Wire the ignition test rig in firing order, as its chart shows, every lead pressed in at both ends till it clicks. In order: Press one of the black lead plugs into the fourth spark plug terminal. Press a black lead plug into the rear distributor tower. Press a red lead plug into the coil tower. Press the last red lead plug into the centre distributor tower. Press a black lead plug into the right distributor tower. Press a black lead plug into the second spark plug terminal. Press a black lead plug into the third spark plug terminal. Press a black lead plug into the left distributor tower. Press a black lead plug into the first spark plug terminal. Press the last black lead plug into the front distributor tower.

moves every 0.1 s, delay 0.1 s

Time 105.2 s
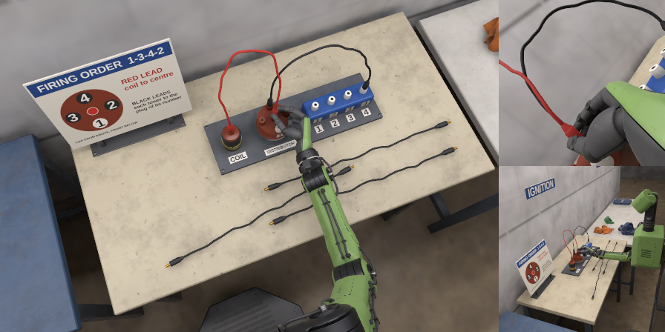C571 R519780384417506555555491583008t522536624i523561626m508559626r490543555e563771268

R500499500500500500500t500499500i500501500m500501500
R500498500t500498500i499503500m500503500
R502497498501499499500t500498499i499504499m500504499
R507496495502499497500t498495500i500506500m500507500r500499503
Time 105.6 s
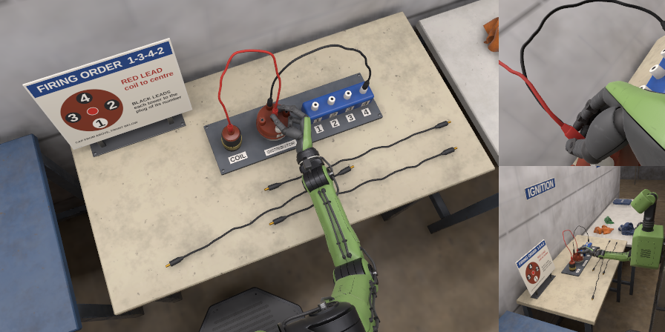C571 R519780384417506555554491583014t522533624i523563626m508561626r490543555e564771268

R515494491502498494500t495495501i501503500m499505500r500499505
R522491487502497490500t495496501r500499506
R526488485502497486500t496498500r500499506
R527486484501497481500t497500500i500499500m499500500r500499505
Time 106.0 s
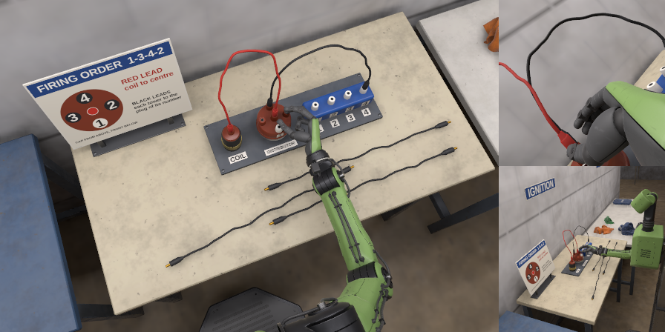C571 R526778380416513553550483585024t518528625i524567626m507567626r490541561e572768265

R526484485500498476500t498500500
R523484487498499474500r500500502
R520484489497501474500r500500501
R517485491496503473500
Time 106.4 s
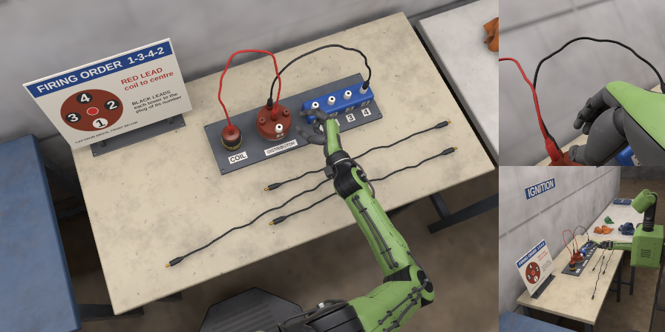C571 R537772374424541550540469586024t515528624i524566626m506567626r490541566e590757262

R515485492495506474500
R514486492495510475500
R514485492494514477500
R516483491494518480500
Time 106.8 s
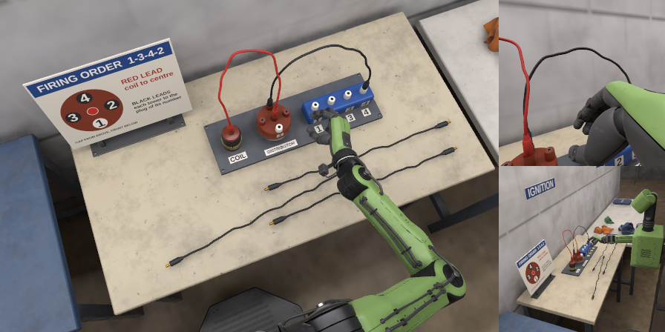C571 R544767371450568553537461585024t515528624i524566626m506567626r490540566e602744264

R518482491493520484500
R519481490492522487500
R519481491491523491500
R518481492491522494500
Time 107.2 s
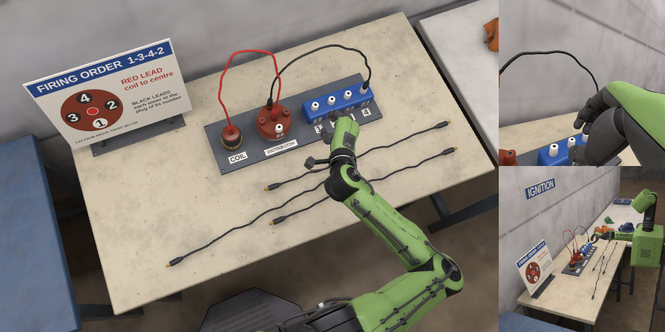C571 R553760367482582555551460576024t515528624i524566626m506567626r490540566e601743267

R516482494491520496500
R514484495491517498500
R511488497493513500500
hold
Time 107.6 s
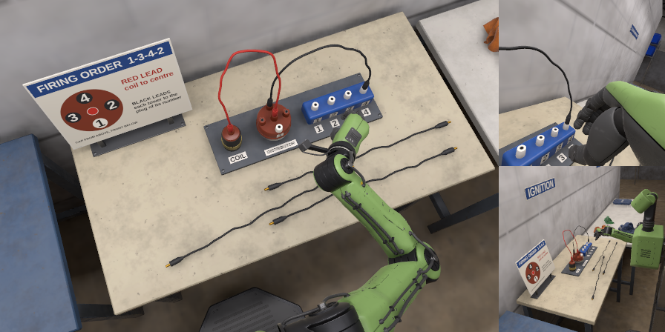C571 R559754364499588547568466565024t515528624i524566626m506567626r490540566e592749275

R503498500499502500500
hold
hold
hold
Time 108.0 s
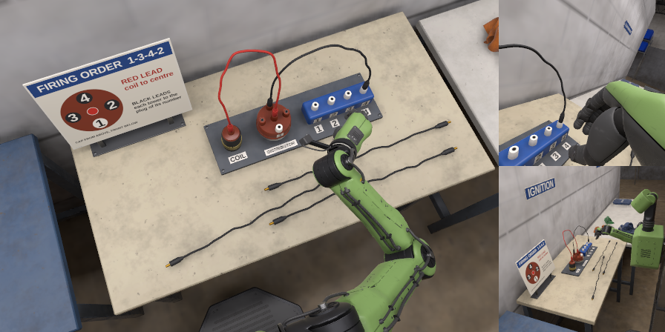C571 R561753363501589545571467563024t515528624i524566626m506567626r490540566e590749277

R499500500
B500500504
B500500510
B500500519
B500500526
B500500534
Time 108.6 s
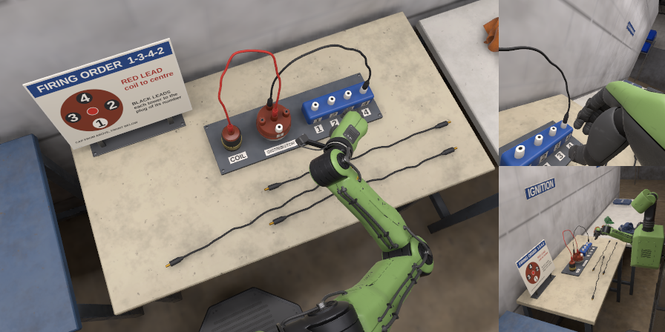C571 R557753365500589545569468565024t515528624i524566626m506567626r490540566e589749279

R499500500 B500500541
B500500549
B500500555
B500500560
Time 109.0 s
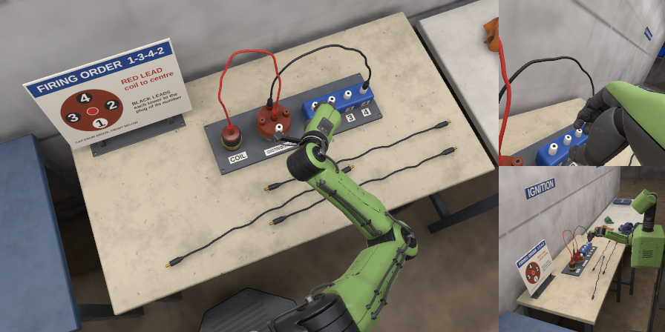C571 R538753370494589545561468572024t515528624i524566626m506567626r490540566e580749288

R498499500 B500500566
B500500571
R499500500 B500500576
B500500580
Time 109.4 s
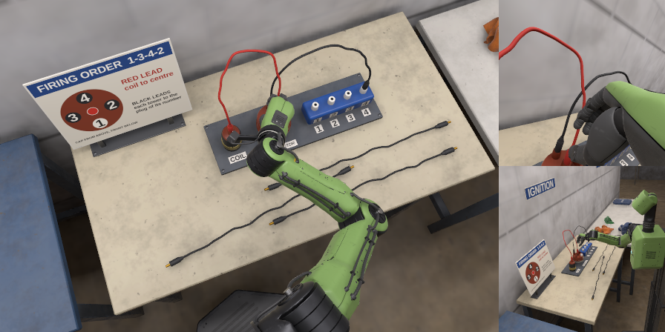C571 R508753373486589543547468582024t515528624i524566626m506567626r490540566e563749301

B500500583
B500500586
B500500588
B500500589
